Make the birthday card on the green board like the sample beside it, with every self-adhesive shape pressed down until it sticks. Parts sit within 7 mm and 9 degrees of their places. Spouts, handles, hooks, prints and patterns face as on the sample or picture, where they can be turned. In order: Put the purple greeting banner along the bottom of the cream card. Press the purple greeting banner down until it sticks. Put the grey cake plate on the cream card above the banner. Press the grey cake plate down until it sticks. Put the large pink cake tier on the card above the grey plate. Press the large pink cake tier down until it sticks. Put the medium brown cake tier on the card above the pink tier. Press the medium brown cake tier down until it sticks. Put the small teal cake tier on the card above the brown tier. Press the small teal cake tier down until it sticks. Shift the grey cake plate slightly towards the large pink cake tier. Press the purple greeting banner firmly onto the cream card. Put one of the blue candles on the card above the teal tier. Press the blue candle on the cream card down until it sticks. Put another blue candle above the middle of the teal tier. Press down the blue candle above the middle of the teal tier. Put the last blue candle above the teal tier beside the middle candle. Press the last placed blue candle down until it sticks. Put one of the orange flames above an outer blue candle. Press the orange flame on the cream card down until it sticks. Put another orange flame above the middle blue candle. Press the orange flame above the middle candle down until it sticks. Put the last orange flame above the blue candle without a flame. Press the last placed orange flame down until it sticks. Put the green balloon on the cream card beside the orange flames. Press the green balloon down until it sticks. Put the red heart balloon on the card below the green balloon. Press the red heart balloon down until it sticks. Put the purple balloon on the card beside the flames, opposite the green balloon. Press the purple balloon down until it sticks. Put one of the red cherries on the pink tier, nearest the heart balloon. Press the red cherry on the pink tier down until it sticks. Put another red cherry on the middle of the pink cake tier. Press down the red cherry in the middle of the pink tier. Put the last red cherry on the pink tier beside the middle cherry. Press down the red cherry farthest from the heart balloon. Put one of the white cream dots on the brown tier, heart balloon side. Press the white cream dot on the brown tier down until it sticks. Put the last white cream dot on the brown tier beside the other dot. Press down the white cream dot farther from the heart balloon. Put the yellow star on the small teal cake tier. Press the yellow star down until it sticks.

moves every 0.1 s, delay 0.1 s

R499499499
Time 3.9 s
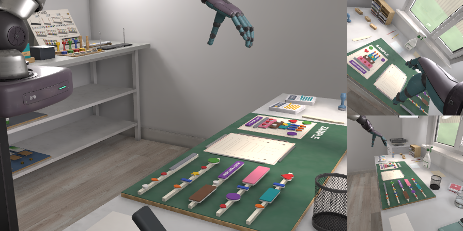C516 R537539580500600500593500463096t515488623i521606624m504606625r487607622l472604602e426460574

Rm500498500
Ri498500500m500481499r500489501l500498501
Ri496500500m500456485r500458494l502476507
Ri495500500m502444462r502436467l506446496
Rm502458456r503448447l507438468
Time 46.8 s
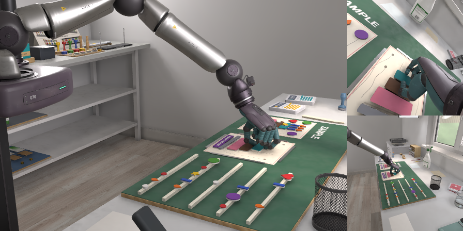C516 R557612554492600505585510448012t518527607i518564609m507545564r490541558l478541552e465506572

hold
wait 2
Rt499502499i500497499r500501500
R499497499t499500500i500499500r500500499
R499495499501500501500t500498500i500502500r500499500
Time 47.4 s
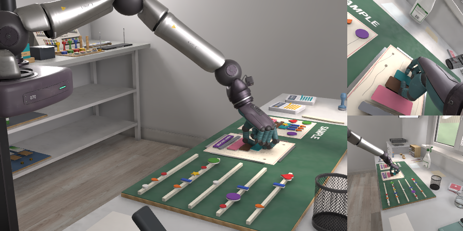C516 R556613554492600505585510448012t518527608i518564609m507545564r490542558l478541552e464506573

R498492500502500503500t500495501i500505500r500499500
R490492506502500504500t500495500i499507499r500500501
R482494511503500504500t500498499i499505499m500499505r500500502l500500503
R481499511m500499507r500500505l500499503
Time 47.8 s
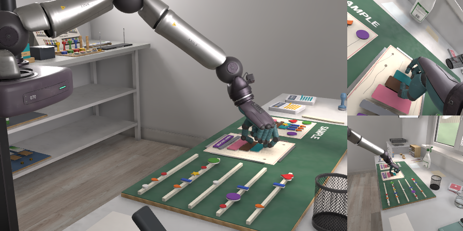C516 R554611555489599507584514448019t517523608i517570608m507544565r490541558l478541552e464503572

R487504507m500499507r500499505
R494509503t499501500i500499500m499500505r500500503l501498503
R498513500t499501500r500500502l501499503
R498511499m500500502r500500502l501499503
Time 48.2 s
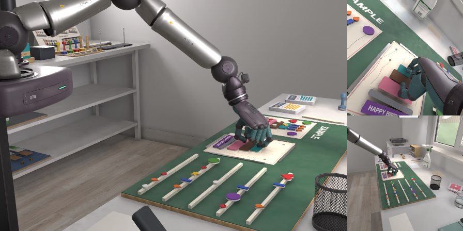C516 R551612557488599508584515448018t517524607i517569607m506543573r490540563l478539556e463502573

hold
Ri499502503r500500502l500500502
R496508501
Ri499504504
hold
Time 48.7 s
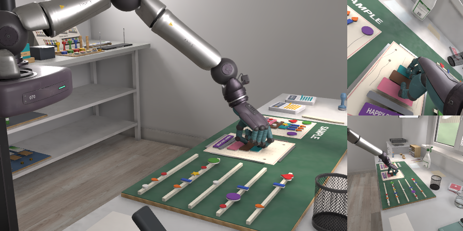C516 R552613557489599508584514448016t517524607i518567605m507543574r490540565l479539559e463503573

R496506501i499505505
R496499501
R495490502i498506506
R489485504501499504500
R481483508502499505500i499504503
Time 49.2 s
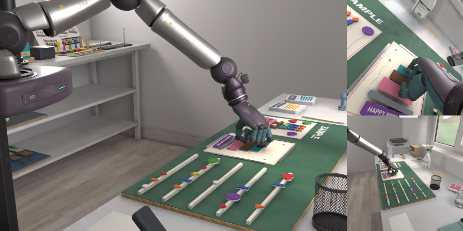C516 R551612557489599508584514448017t517524607i517570608m507543574r490540566l479539559e463502573

R467484515503499506500i500500499
R454489523504500506500i501497497
R448496528503500505500
R451502526503500504500
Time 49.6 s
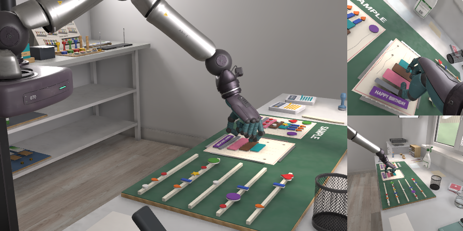C516 R543607561483598511584520449019t517524607i516572610m507543574r490540566l479539559e459494574

R463506520502500503500i500499499
R476508512
R487507506
hold
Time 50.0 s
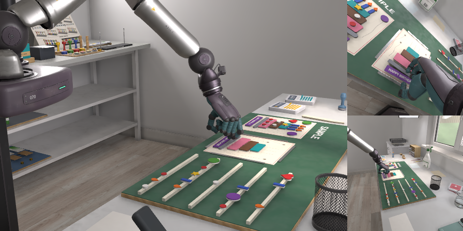C516 R530609568480597513583524450017t517524607i517570608m507543574r490540566l479539559e453489579

hold
hold
hold
R499502499
R499504500
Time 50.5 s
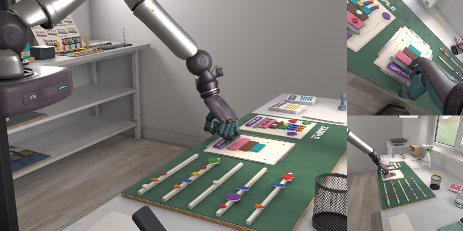C516 R529610569479597513583525450017t517524607i517570608m507543574r490540566l479539559e453490579

R499505500
R499504499
R500502499
R500501498
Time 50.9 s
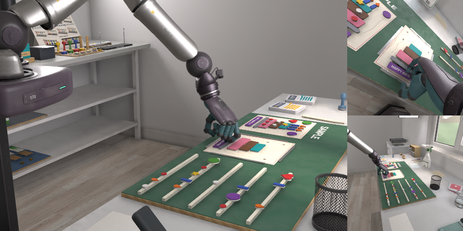C516 R529611569479597513583525450017t517524607i517570607m507543574r490540566l479539559e454491579

R500501498
R501501498
Ri500501501
hold
R500498499
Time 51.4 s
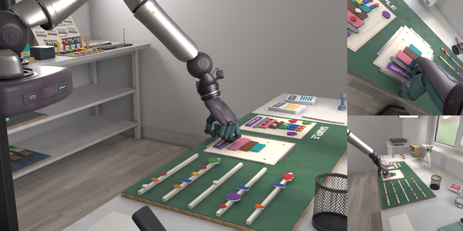C516 R530611569479597513583524450016t517524607i517567607m507543574r490540566l479539559e454491579

R501495500i499503502
R505493500
R508493499i499503501
R507495499i500501500
Ri500499499
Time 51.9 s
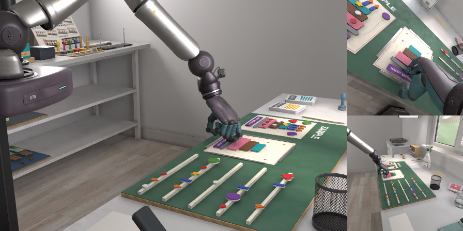C516 R531610569479597513583525450018t517524607i517570609m507543574r490540566l479539559e454491579

hold
hold
hold
R488498488
R478497478
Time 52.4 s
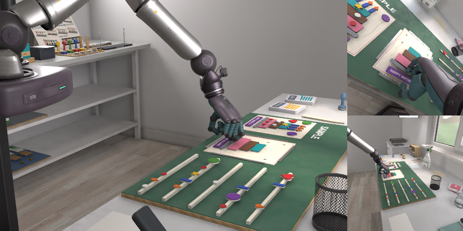C516 R532610569479597513583525450017t517524607i517570608m507543574r490540566l479539559e455491578

R475499476
R480501481
R489504490
R495504496
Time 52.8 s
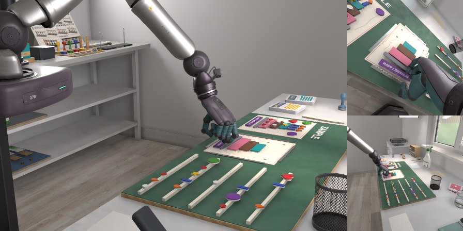C516 R526610563479597513583525450017t517524607i517570608m507543574r490540566l479539559e454487576

R498503498
R499502499
R500501499
R500501499
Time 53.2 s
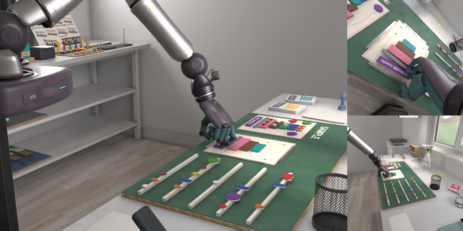C516 R525611562479597513583525450017t517524607i517570608m507543574r490540566l479539559e454487575

R501501499
hold
R500500499
hold
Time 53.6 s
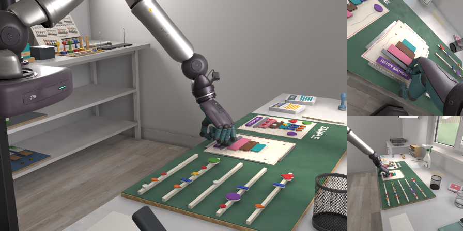C516 R526611561479597513583525450017t517524607i517568607m507543574r490540566l479539559e455487575

R501497500i500502501
R503494503
R513493513
R521493522
R520496522
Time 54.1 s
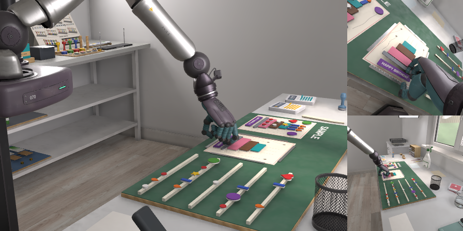C516 R528610563479597513583525450017t517524607i517570608m507543574r490540566l479539559e455488576

R514497516
Ri500499500
hold
hold
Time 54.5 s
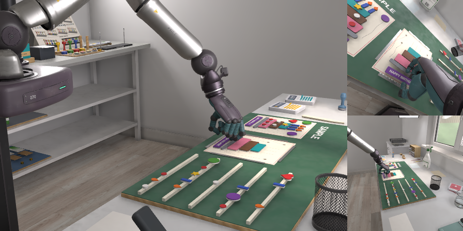C516 R533609568479597513583525450017t517524607i517570608m507543574r490540566l479539559e455491578

hold
R499504501497500496500
R499509502496500493500
R498514502496500493500
R499514501497500495500
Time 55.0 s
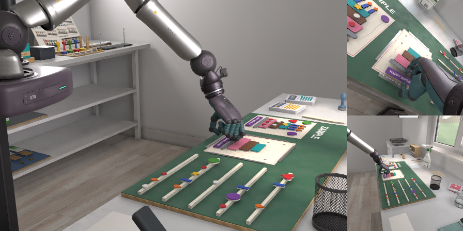C516 R533611569482598511583522449017t517524607i517569608m507543574r490540566l479539559e454493580

R498511500i500501500
R498510500
Ri499504503
Ri499505504
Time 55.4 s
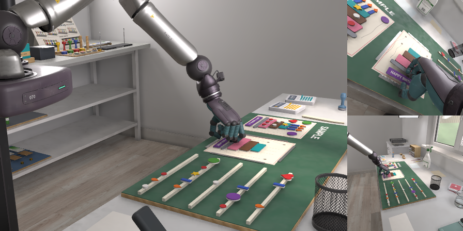C516 R534613568487599509584516448015t517524607i518566605m507543574r490540566l479539559e452496584

Ri498506505
Ri498507505
R497506501i498508506
R497501501
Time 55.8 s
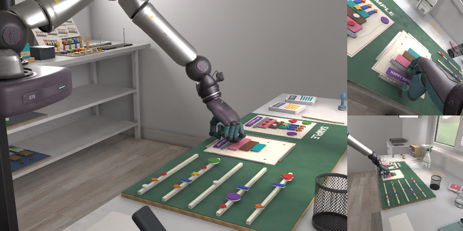C516 R534613568488599508584515448015t517524607i518566605m507543574r490540566l479539559e452496584

R495496502i498509507
R489492505i498509506
R483491508i498509505
R481494508i499506502
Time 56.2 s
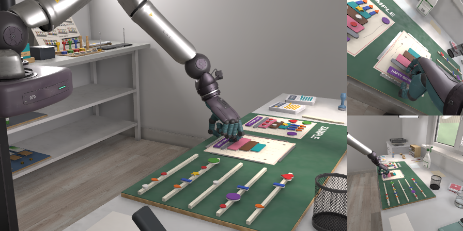C516 R532611570487599508584516448019t517524607i516573610m507543574r490540566l479539559e451494585

R483498506i500502500
R489502504i501495497
R494506502i501493497
R497510501i501494497
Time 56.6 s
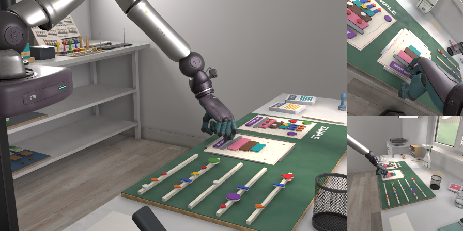C516 R528611572486599509584517449020t517524607i516574610m507543574r490540566l479539559e448492586

R498513500
R498512500
hold
hold
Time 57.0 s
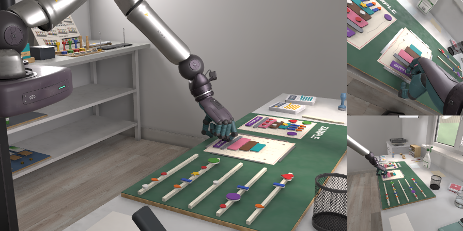C516 R528612571487599509584516448016t517524607i518568605m507543574r490540566l479539559e449494587

Ri499502504
Ri499503505
Ri499504505
R496506502t500498500i498506506
R496497501i498507506
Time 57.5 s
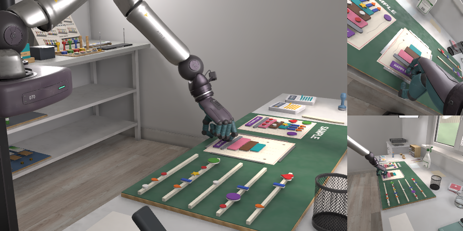C516 R528612571488599508584515448016t517524607i518567605m507543574r490540566l479539559e448494587

R497487498i498508506
R502482484500499501500i498508505
R510480466
R516484448499500498500i500499498
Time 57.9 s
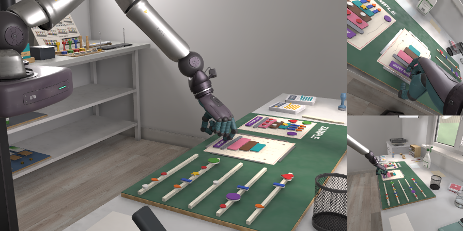C516 R528609570487599508584516449022t517523607i516575611m507543574r490540566l479539559e448492586

R520490437499500497500i501496497
R522495431498500497500i501496497
R523497429498500497500
R522498428498500497500
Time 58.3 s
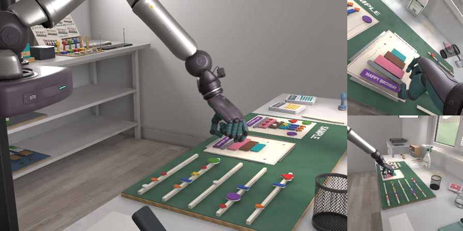C516 R536606548489599507585513449020t517522607i517572608m507543574r490540566l479539559e457487572

R522499428498500496500
R522499428498500496500
R522499428498500496500
R523499429498500497500
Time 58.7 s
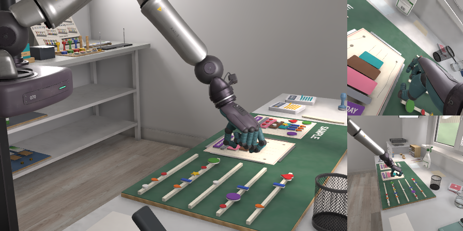C516 R542606529493600505585509448020t517522607i517572608m507543574r490540566l479539559e463487561

R522499428498500497500
R523499429498500497500
R522500429498500496500
R520502435498500496500
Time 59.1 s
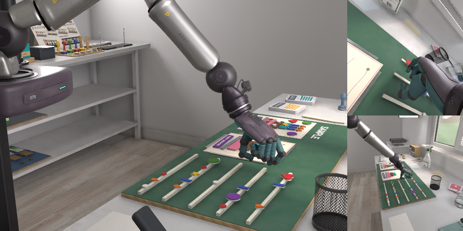C516 R551606504496600502585505448020t517522607i517572608m507543574r490540566l479539559e470491539

R517506443
R512510458499500497500
R508513472499500497500
R504513486
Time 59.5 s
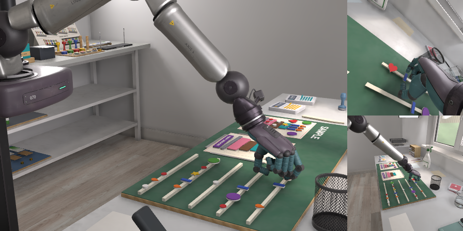C516 R555608489498600501586502448020t517522607i517572608m507543574r490540566l479539559e472494529

R501510494
R500505498499501499500
hold
hold
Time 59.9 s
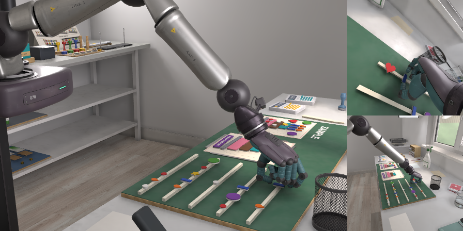C516 R556611487500600500585500448020t517522607i517572608m507543574r490540566l479539559e474498526

R499500499500500500500
hold
hold
R498499500t501504500i501495500
